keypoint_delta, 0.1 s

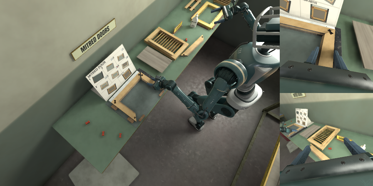R 614 868 1122, -92 38 -2, -6 -8 100, 110. L 99 1096 642, -63 60 49, 62 0 79, 48. Base. Camera 1131, 1 90 44, 100 -1 0

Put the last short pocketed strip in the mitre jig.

R500500500501500500500500500 L499505503493500493505500508 B500500500
